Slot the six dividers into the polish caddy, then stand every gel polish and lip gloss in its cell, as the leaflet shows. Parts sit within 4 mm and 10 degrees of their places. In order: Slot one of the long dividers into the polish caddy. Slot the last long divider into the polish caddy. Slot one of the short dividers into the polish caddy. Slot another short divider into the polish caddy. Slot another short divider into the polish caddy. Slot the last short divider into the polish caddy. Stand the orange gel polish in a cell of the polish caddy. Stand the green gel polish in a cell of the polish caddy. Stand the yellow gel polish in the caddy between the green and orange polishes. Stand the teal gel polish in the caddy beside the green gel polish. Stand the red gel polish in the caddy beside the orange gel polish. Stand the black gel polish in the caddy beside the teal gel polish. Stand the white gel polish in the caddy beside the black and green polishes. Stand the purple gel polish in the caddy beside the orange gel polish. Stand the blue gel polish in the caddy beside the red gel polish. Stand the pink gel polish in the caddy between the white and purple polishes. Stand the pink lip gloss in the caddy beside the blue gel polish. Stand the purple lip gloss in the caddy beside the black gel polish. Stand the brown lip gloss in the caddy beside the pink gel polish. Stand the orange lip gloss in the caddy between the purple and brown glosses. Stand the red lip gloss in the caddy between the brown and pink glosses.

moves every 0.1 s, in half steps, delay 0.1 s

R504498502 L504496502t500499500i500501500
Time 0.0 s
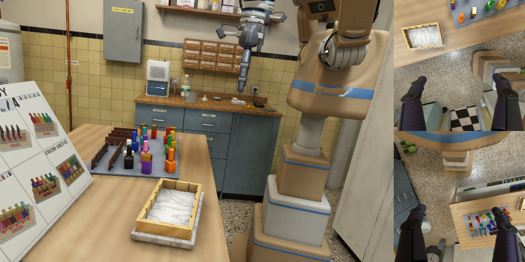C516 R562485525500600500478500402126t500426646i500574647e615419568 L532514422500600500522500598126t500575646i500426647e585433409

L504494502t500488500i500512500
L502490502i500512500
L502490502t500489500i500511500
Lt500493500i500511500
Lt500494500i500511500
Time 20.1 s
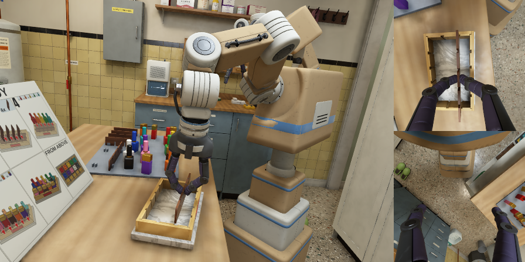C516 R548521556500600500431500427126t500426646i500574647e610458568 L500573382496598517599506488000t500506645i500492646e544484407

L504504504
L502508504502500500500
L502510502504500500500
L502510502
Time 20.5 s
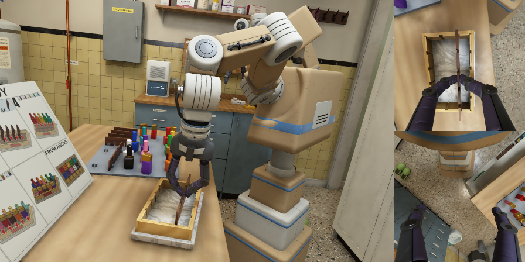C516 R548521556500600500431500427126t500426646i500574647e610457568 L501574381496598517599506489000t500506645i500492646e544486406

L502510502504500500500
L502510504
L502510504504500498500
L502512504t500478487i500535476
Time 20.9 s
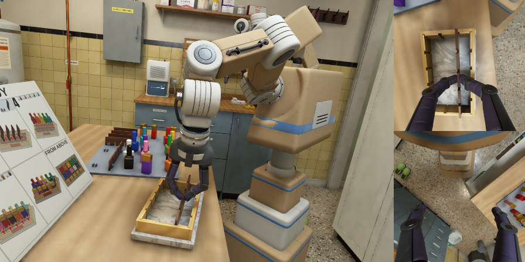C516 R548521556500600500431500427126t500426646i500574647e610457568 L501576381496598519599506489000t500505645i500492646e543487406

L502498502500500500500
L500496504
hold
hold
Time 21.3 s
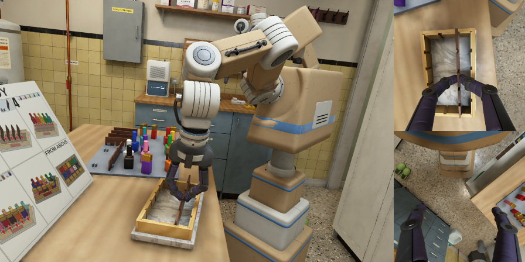C516 R548521556500600500431500427126t500426646i500574647e610458568 L500576381496598520599506489000t500506645i500492646e542487406

hold
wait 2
L502500506
hold
L502504506
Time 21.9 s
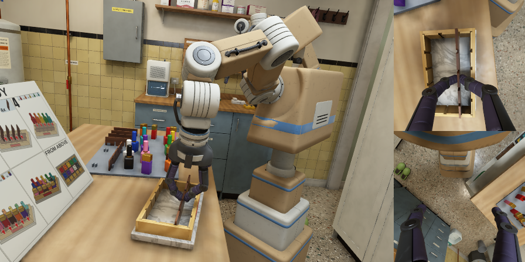C516 R548521556500600500431500427126t500426646i500574647e610457568 L501576381496598520599506489000t500506645i500492646e543487406

L502510506
L502514506
L502496502500500500500
Lt500477486i500534478
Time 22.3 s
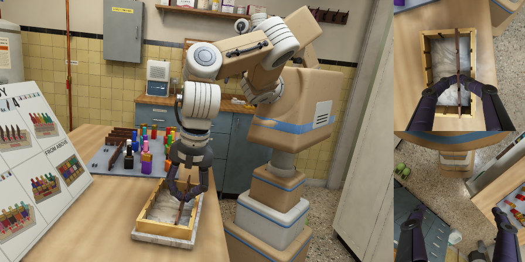C516 R548521556500600500431500427126t500426646i500574647e610458568 L501577381496598520599506489000t500505645i500492645e543488406

hold
L502496504
hold
hold
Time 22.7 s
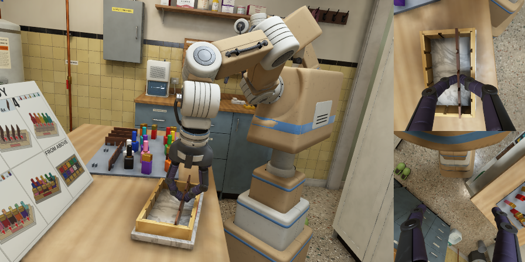C516 R548521556500600500431500427126t500426646i500574647e610458568 L501576381496598520599506489000t500506645i500492646e543487406

L502498504
L502500504
L502502504
L502506504
L502510504500502498500
L502498500500500500500
L502496502500500500500
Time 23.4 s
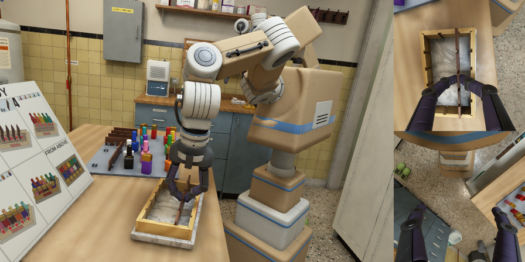C516 R548521556500600500431500427126t500426646i500574647e610458568 L501577381496598519599506488000t500505645i500492645e542488406

hold
hold
hold
hold
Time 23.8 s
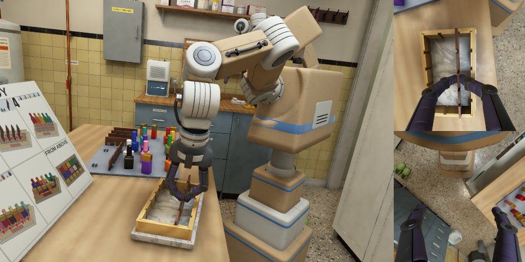C516 R548521556500600500431500427126t500426646i500574647e610458568 L501576381496598519599506489000t500506645i500492646e543487406

L502496504
L502484504
L502472504
L502462502
L502462502
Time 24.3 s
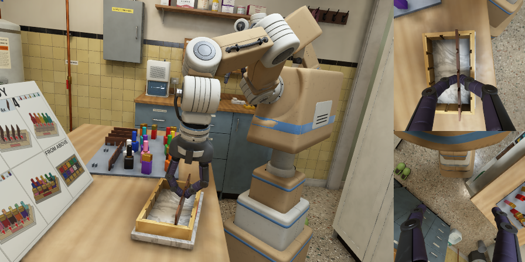C516 R548521556500600500431500427126t500426646i500574647e610457568 L501572381496598519599506489000t500506645i500492646e543485407

L502476500
hold
hold
hold
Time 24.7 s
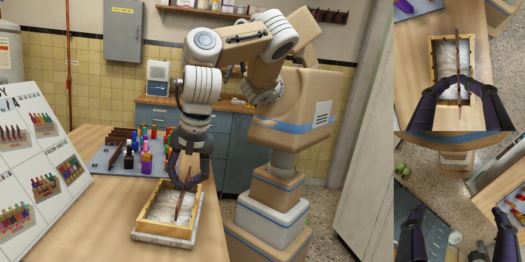C516 R548521556500600500431500427126t500426646i500574647e610458568 L500570381496598519599506489000t500506645i500492646e543483408

hold
hold
L504496502
L506496500
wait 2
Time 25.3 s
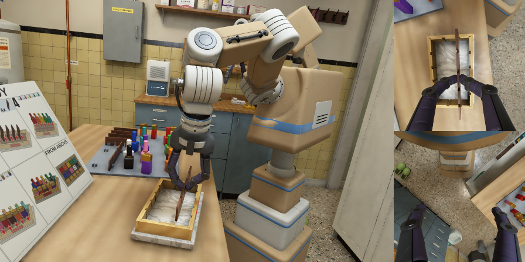C516 R548521556500600500431500427126t500426646i500574647e610457568 L501569381496598519599506489000t500506645i500492646e543483408

hold
L502498502494500500500
L500500502480500500500
L500502502476500500500
L502504500
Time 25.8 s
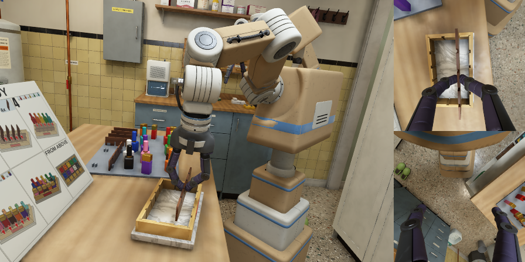C516 R548521556500600500431500427126t500426646i500574647e610458568 L501570381497599514599505488000t500506645i500492646e545483408

L502508500
L502510500
L502510500
L504506504
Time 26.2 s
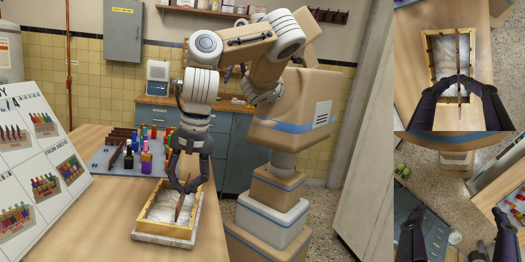C516 R548521556500600500431500427126t500426646i500574647e610458568 L500572381496600508599504488000t500506645i500492646e547483407

L504504508
L504502508
L502504504
L502506500
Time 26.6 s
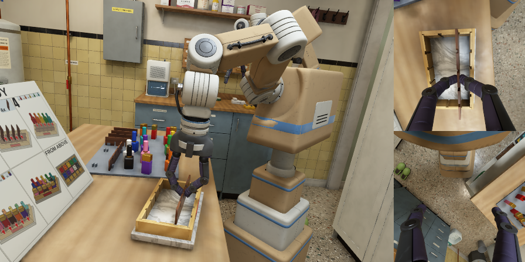C516 R548521556500600500431500427126t500426646i500574647e610457568 L501574382496600508599505488000t500506645i500492646e547484407

L502508498502500500500
L502508498504500500500
L502510498
L502510498502500500500
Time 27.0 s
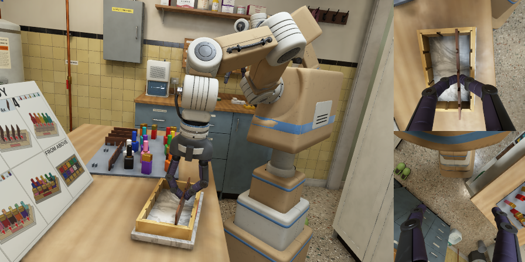C516 R548521556500600500431500427126t500426646i500574647e610458568 L501576382497599510599505488000t500506645i500492646e546486406

L502510498502500500500
L502510498502500500500
L502510498504500500500
L502506500
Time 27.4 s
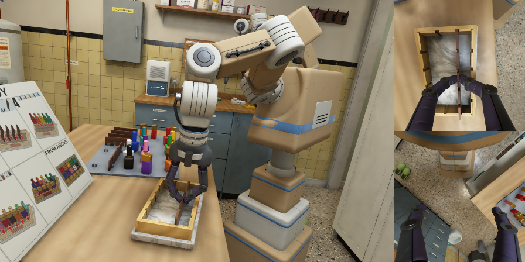C516 R548521556500600500431500427126t500426646i500574647e610458568 L501578381497599511599504488000t500506645i500492646e545487405

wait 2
L502500500t500483491i500526486
L502498500t500495498i500508497
L502496500t500501500i500499500
L502490500t500503500i500497500
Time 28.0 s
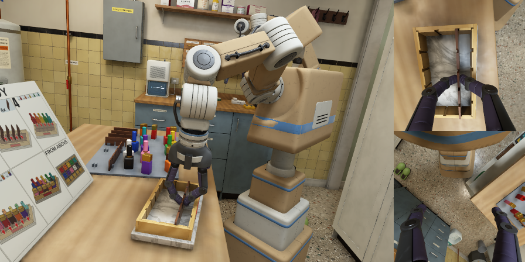C516 R548521556500600500431500427126t500426646i500574647e610458568 L500579381497599512599505488000t500507646i500491646e545488405

L502470502t500504500i500496500
L498450508t500502499
L482436530496498500500t500503500i500499500
L463436552492496500500t500503500i500499500
